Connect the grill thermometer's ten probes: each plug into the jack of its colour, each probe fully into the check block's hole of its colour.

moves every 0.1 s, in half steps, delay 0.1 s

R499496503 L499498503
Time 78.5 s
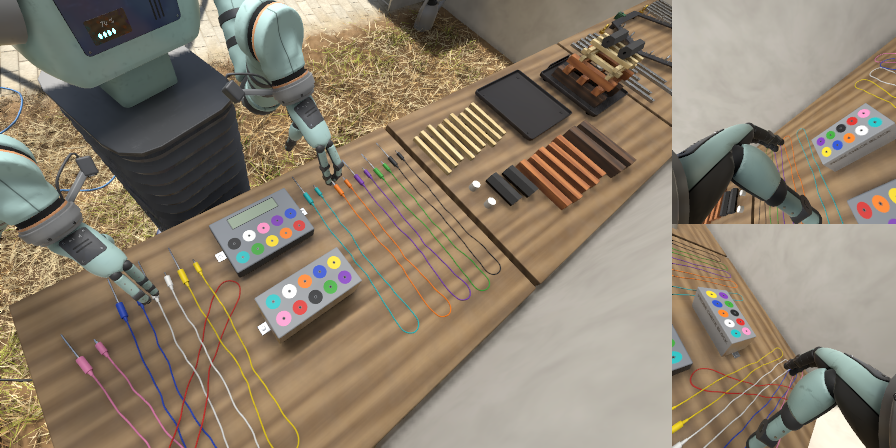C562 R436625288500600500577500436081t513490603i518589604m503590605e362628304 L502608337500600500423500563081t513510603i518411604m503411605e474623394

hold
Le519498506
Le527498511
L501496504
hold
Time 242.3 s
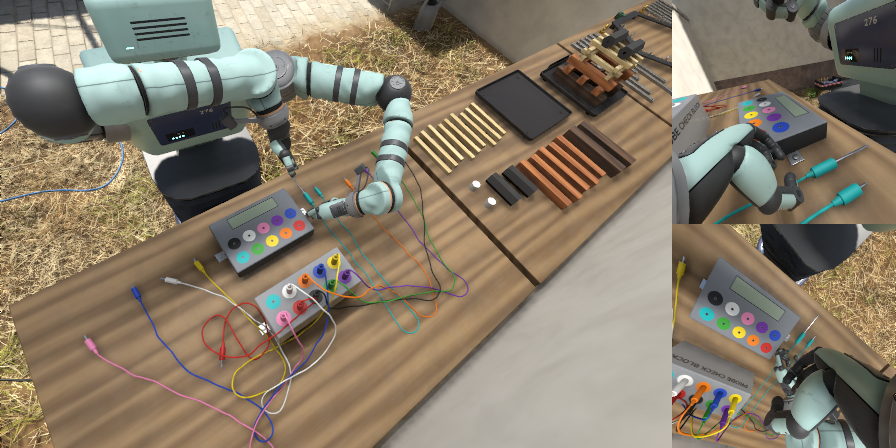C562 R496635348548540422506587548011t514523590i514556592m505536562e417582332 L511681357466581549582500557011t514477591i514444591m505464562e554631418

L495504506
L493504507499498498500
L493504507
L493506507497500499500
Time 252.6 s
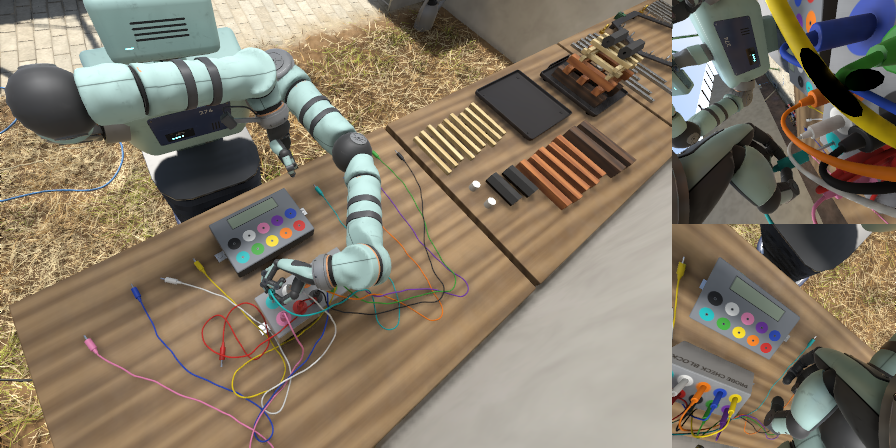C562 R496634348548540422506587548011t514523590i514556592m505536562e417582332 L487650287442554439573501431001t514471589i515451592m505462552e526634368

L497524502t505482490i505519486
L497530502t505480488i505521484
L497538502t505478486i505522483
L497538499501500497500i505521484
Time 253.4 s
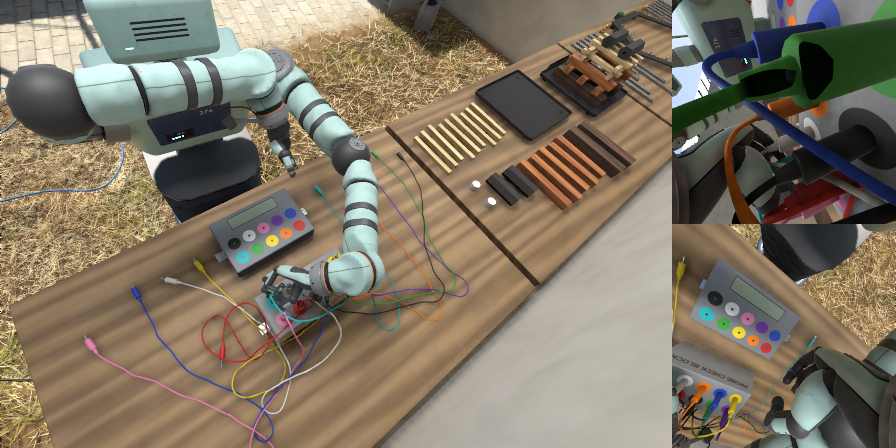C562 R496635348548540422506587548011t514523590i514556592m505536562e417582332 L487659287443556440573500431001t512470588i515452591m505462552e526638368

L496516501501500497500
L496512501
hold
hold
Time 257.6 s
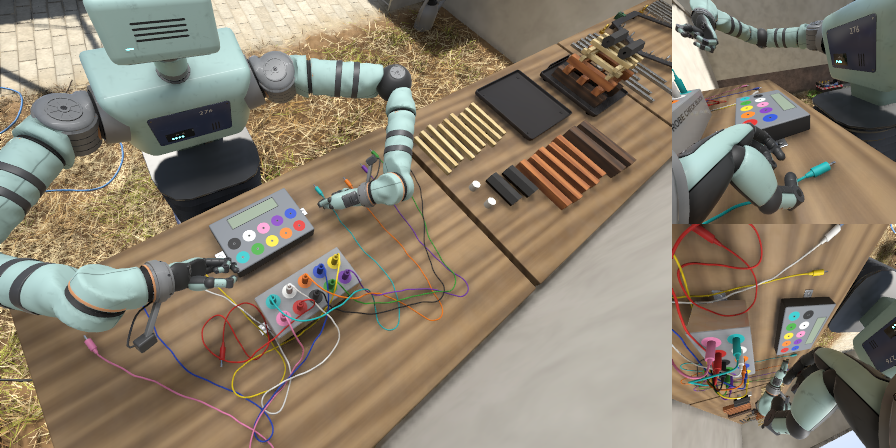C562 R475636294599510507488569571011t514523590i514556592m505536562e367628296 L518681366463579550581501559011t514477591i514444591m505464563e554630427

L486504519499498498500
L475514534496496498500
L473522538495496496500
R497496502 L478528535
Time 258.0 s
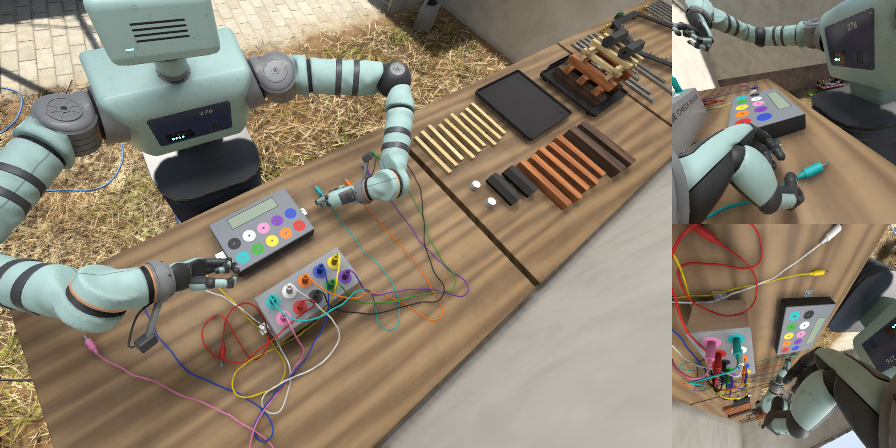C562 R475636294599510507488569571011t514523590i514556592m505536562e367628296 L516683369463580548580501560011t514477591i514444591m505464563e554629431

L484524523499498498500
L492518510
L497510502
hold
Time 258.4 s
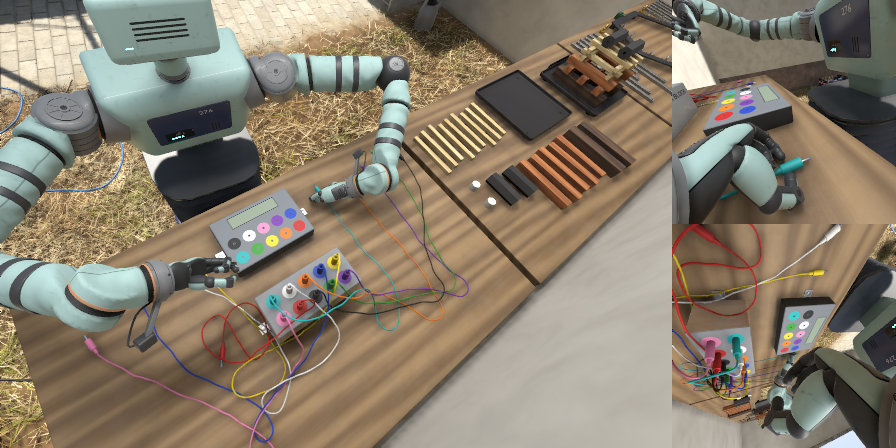C562 R475636294599510507488569571011t514523590i514556592m505536562e367628296 L512689374464581546579500561011t514477591i514444591m505464563e554629435

hold
hold
Lt499498500i500502501
Lt499496500i500504501
hold
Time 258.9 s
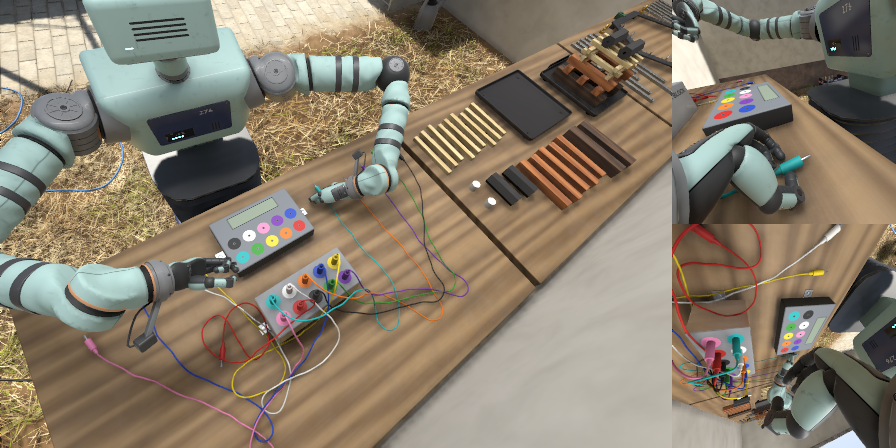C562 R475636294599510507488569571011t514523590i514556592m505536562e367628296 L512689374464581546579500561011t515477591i515444591m505464563e554629434

Lt500496500i501505500
Li501505500
Li501505500
Lt499503500i500505500
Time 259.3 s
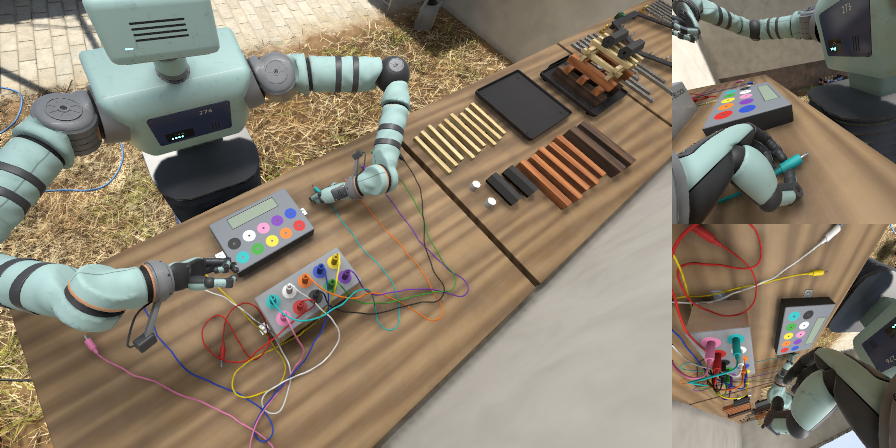C562 R475636294599510507488569571011t514523590i514556592m505536562e367628296 L512689374464581546579500561005t515473590i515449592m505464563e554629434

Lt499500499i500502499
Lt500492496i501508495m500500498
Lt501484492i502513491m500500497
L499496503t502483491i503514491
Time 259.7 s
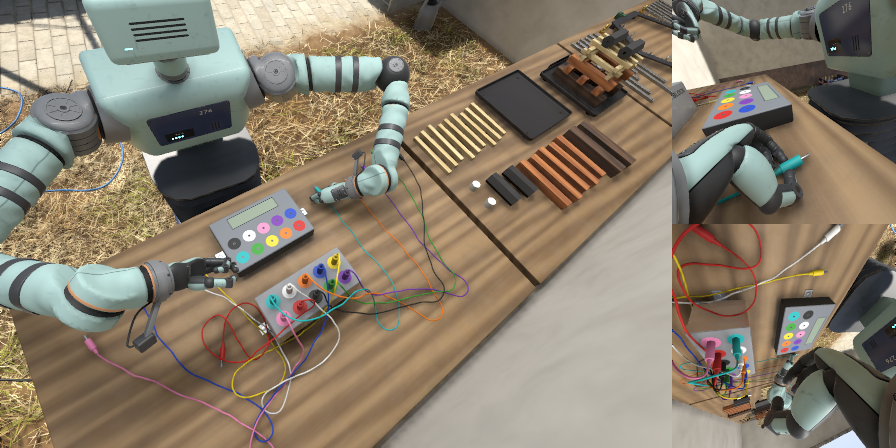C562 R475636294599510507488569571011t514523590i514556592m505536562e367628296 L512689374464581546579500561003t515474590i516452591m505464562e554629434

L498482501t502483491i503515491m500500497
L496464493497502499500t501488495i501512494m500500497
L486450468483508497500t501492498i501508497
L476444446468514495500t501494498i501507497m500500497
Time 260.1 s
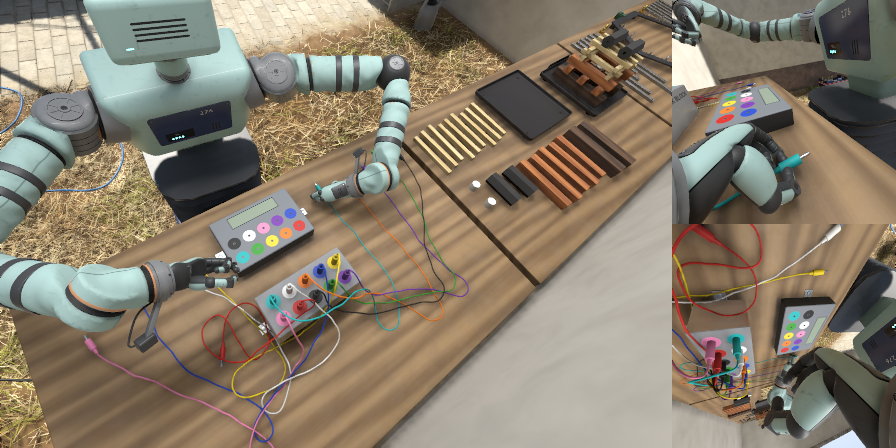C562 R475636294599510507488569571011t514523590i514556592m505536562e367628296 L512686373464581546579500561000t515471589i516453591m505464558e554628435

L465448437456520496500t502493497i501508496e501492463
L459456436448526494500t502490495i502510494m500500497e501498458
L457462440445526494500t502488494i502511492e500502461
L459466443445524494500t502487493i503513491m500500498e500508464
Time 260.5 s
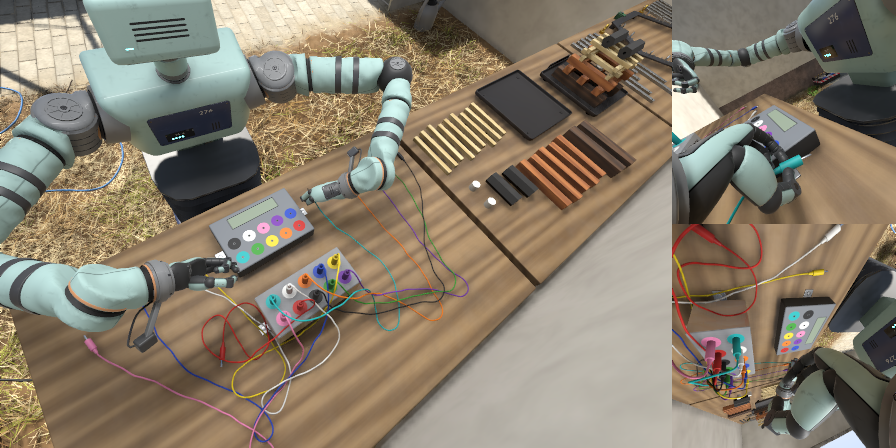C562 R475636294599510507488569571011t514523590i514556592m505536562e367628296 L506676359473594523588514546001t515472590i516453592m505464555e554627428

L459470446445526494500t502485492i503514490m500499498
L458474449444526492500t502484491i503515489
L458476449444524492500
L458478449445526494500
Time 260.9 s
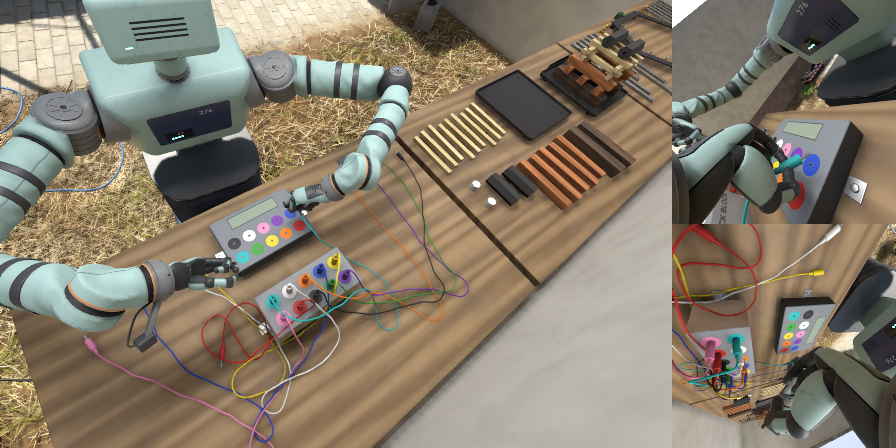C562 R475636294599510507488569571011t514523590i514556592m505536562e367628296 L497670346479597487596523519001t515471589i516453591m505463553e554628421

L456478450445526494500
L456480450445526494500
L452482448445526494500
L449484446445526494500
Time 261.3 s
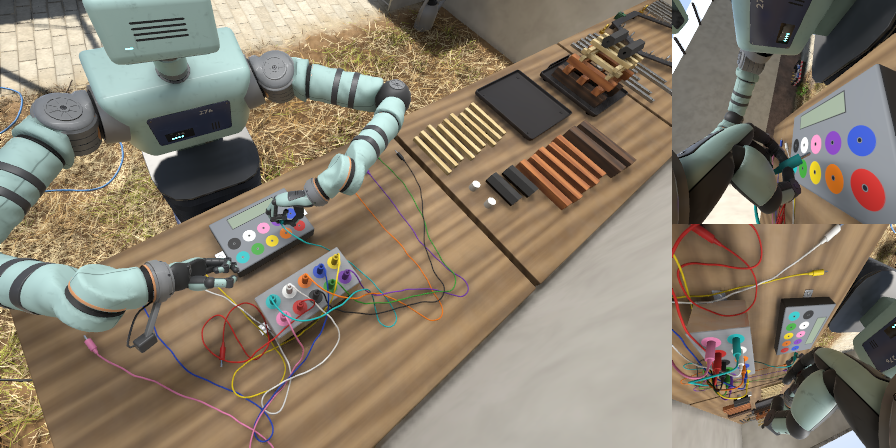C562 R475636294599510507488569571011t514523590i514556592m505536562e367628296 L487665333477585452597520489001t515471589i516453591m505463553e553633413

L440488444445524494500
L435496443448524494500
L436514459462518494500
L444530478476510497500
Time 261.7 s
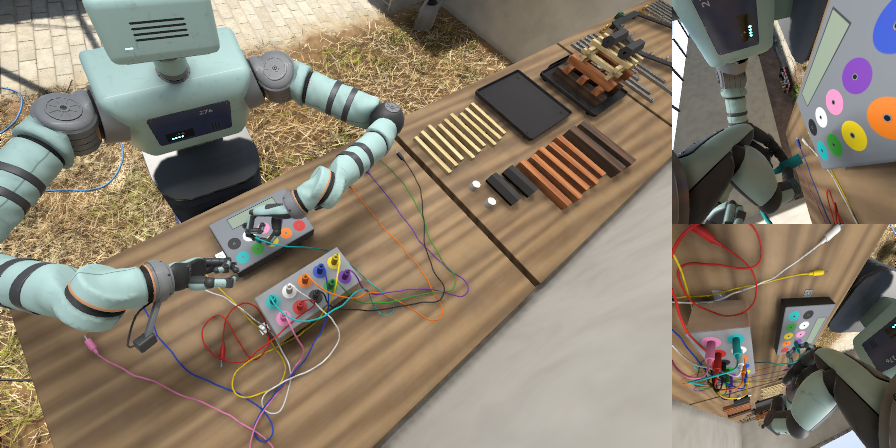C562 R475636294599510507488569571011t514523590i514556592m505536562e367628296 L474662319468561427593506464001t515471589i516453591m505463553e550640400

L467528494487504499500
L488522503
L499514506t502488494i502512492
L499508503t501493497i501508495m500499499
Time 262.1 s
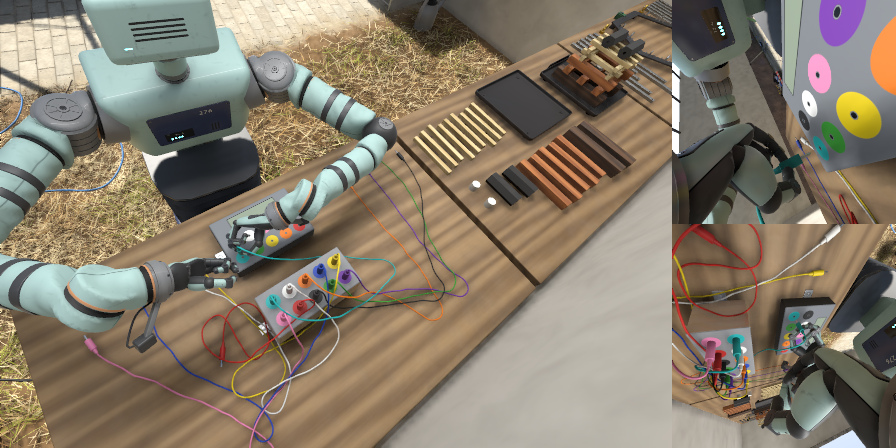C562 R475636294599510507488569571011t514523590i514556592m505536562e367628296 L466668316466553422592500460001t515471589i516453591m505463553e547646395

Lt501494498i501507496
hold
L499498503
hold
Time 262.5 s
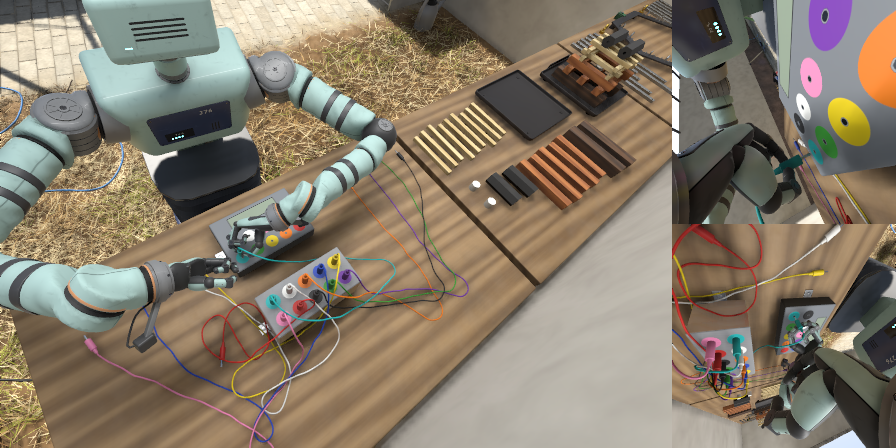C562 R475636294599510507488569571011t514523590i514556592m505536562e367628296 L466670316466553422592500460002t515472590i516453591m505462552e547646396

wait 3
L499496503
hold
hold
L499498503
hold
L498500501
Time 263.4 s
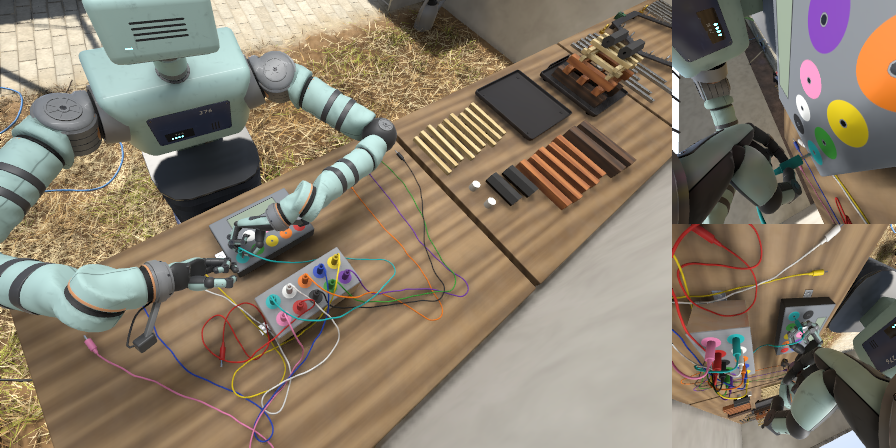C562 R475636294599510507488569571011t514523590i514556592m505536562e367628296 L466670316466553422592500460002t515472590i516453591m505462552e547646396

L498504501
L498506501
L499506503
L499506503
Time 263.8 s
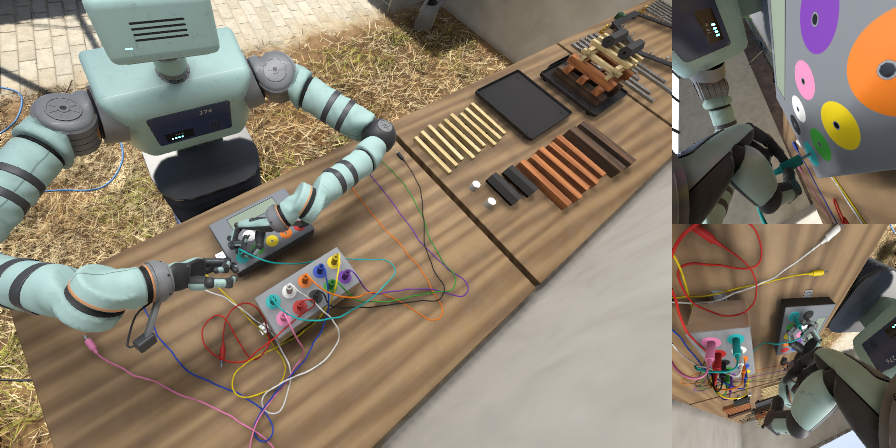C562 R475636294599510507488569571011t514523590i514556592m505536562e367628296 L466671316466553422592500460002t515472590i516453591m505462552e547647396

hold
hold
hold
L501500502t502489495i502510494m500501501
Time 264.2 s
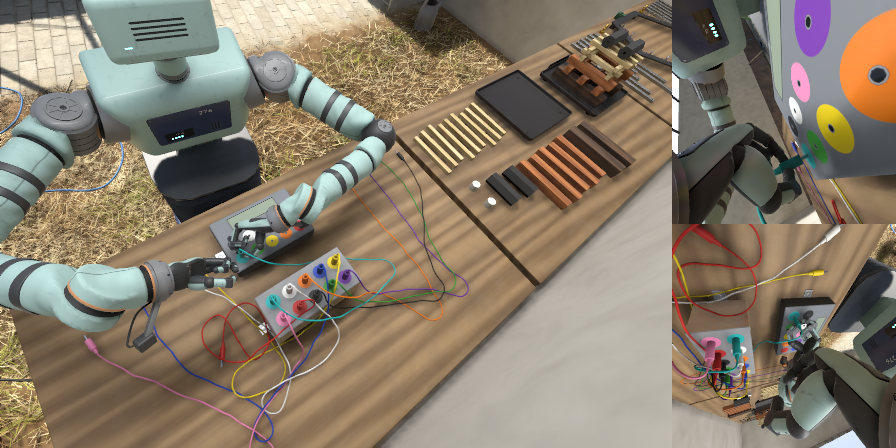C562 R475636294599510507488569571011t514523590i514556592m505536562e367628296 L466672316466553422592500460002t515472590i516453591m505462552e547648396

L501502502t502486493i502513492
L500504500t503483491i504515490
L500504500t503482490i504517488
L501504502t503480488i504519486
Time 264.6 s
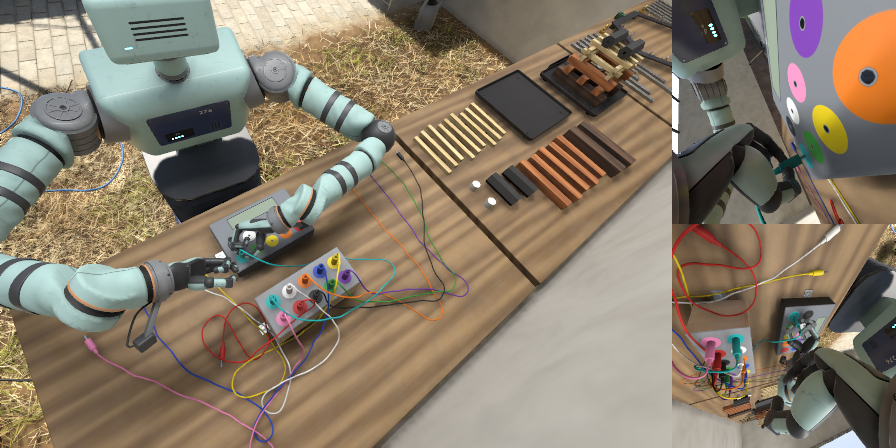C562 R475636294599510507488569571011t514523590i514556592m505536562e367628296 L467673316466553422592500460001t516471589i515453591m505463553e547648396

L501504502t503478486i505521483
L501508502t503479486
L501512502
L503514501
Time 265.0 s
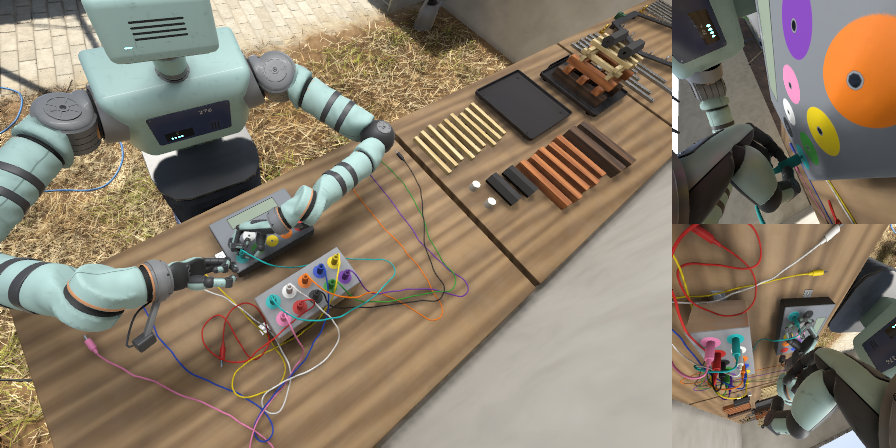C562 R475636294599510507488569571011t514523590i514556592m505536562e367628296 L467674316466553422592500460000t515470589i515452591m505463553e547649396

L503514501
L503514501
L503516501
L503516501
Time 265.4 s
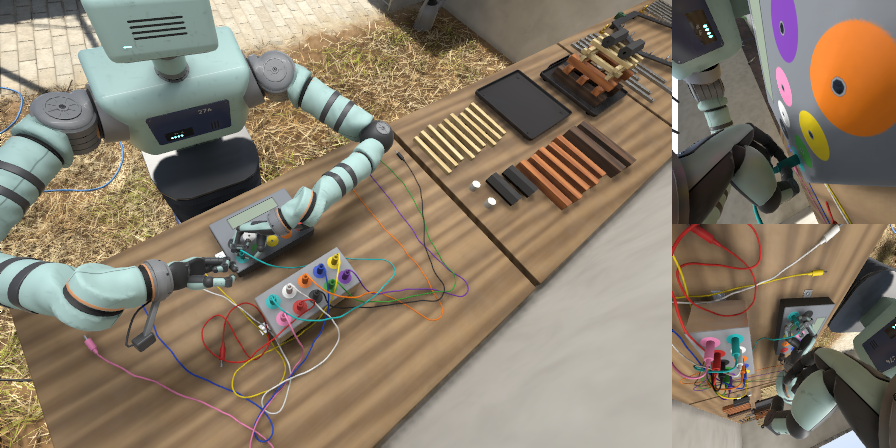C562 R475636294599510507488569571011t514523590i514556592m505536562e367628296 L467675316466552422592500460000t514469589i515452591m505463553e547650396

hold
hold
hold
L501506502t504485491i504518488
L499498503t501495498i501507497
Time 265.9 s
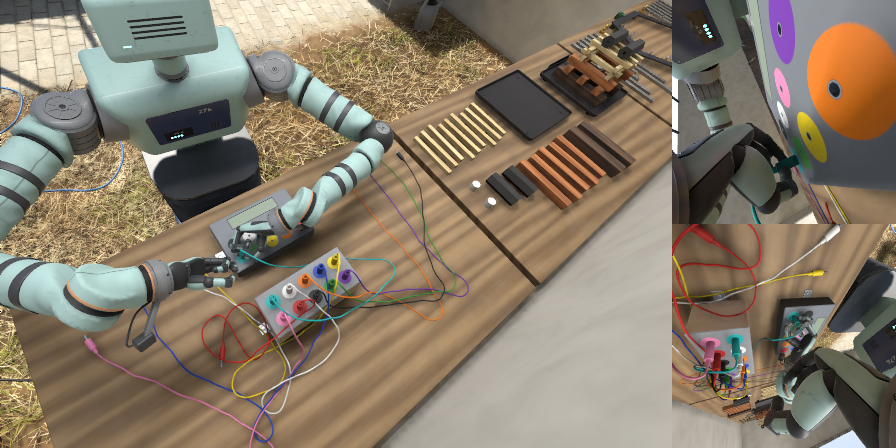C562 R475636294599510507488569571011t514523590i514556592m505536562e367628296 L467676316466553422592500460000t513469588i515452591m505463553e547650396

L499498503t500501500i500500501
L501496504t500501500i500499500
L506482515t500502500i500499500
L517466532500500500500t500502500i500499499
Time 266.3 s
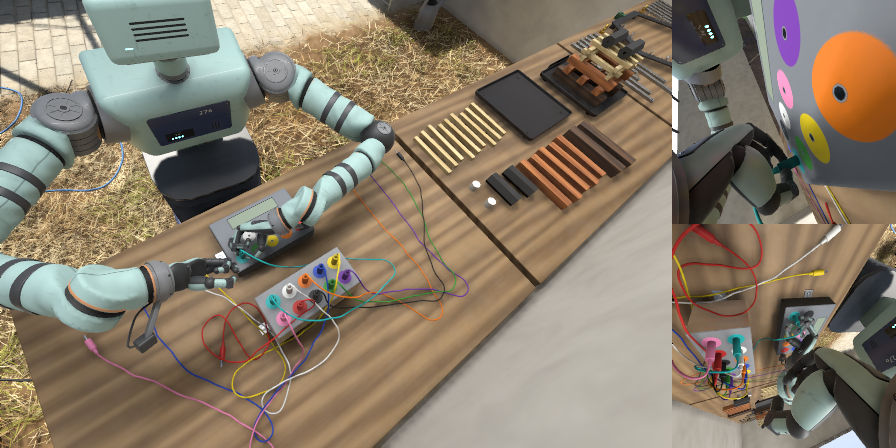C562 R475636294599510507488569571011t514523590i514556592m505536562e367628296 L467675316466553422592501460003t513471589i515449593m505463553e547650397

L547468555510494500500t500505501i500495499m500500501
L572480574522488504500i499495499m500501505
L584490581533484506500t501504501m500500505
L591496581543480507500t501502501m500500505
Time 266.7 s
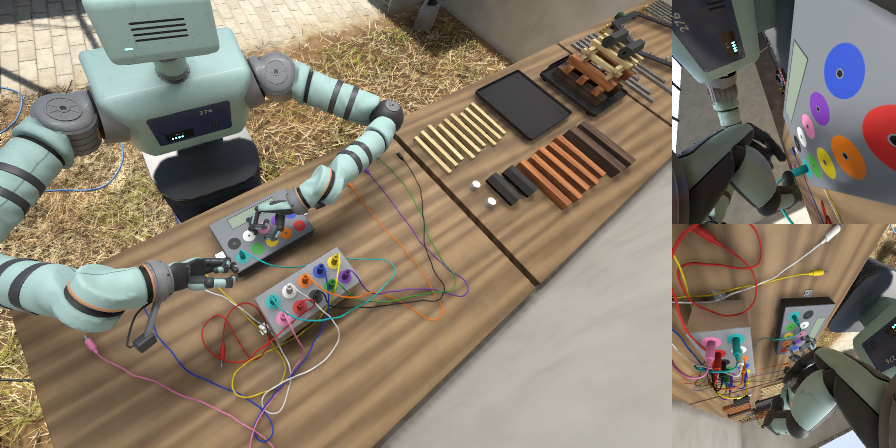C562 R475636294599510507488569571011t514523590i514556592m505536562e367628296 L479670329470561427594506467009t513475589i515445591m505463555e552644410

L593500580549478508500m500500505
L593502580552476508500
L590504579554474509500m500500503
L589504577556474508500
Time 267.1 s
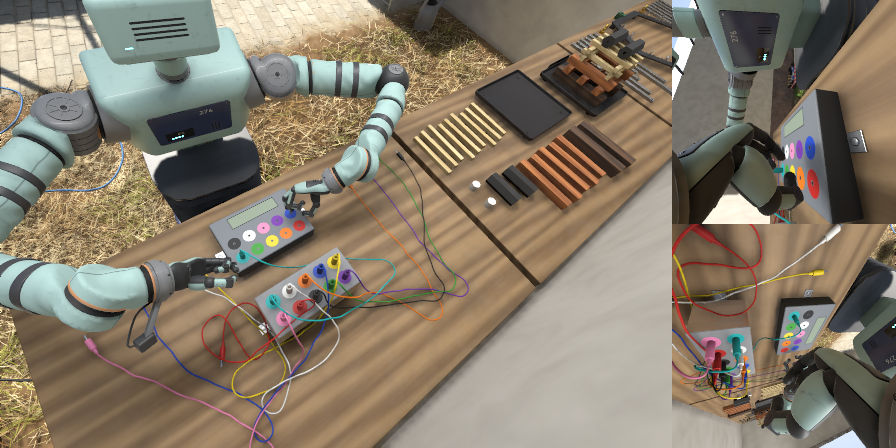C562 R475636294599510507488569571011t514523590i514556592m505536562e367628296 L500671347477583449597520489010t514477590i514444591m505463561e555633432

L588504576558474507500m500500501
L587506574558472507500m500500501
L588508576559472508500
L588508576557472510500
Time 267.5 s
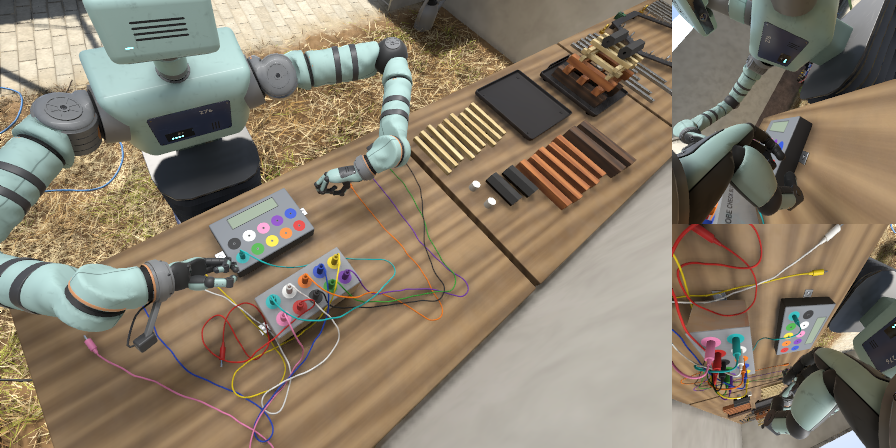C562 R475636294599510507488569571011t514523590i514556592m505536562e367628296 L520673365479596483595524519010t514477590i514444591m505463562e552624445

L590510576556474508500
L593510580558474507500
L592512582555474506500
L589514582551476507500
